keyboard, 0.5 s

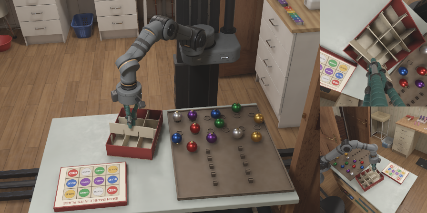R -170 1026 1223, -5 100 2, 19 -1 98, 8. Base. Camera 1164, -3 61 79, 100 4 0

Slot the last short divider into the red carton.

> a1 f15 l2 x1
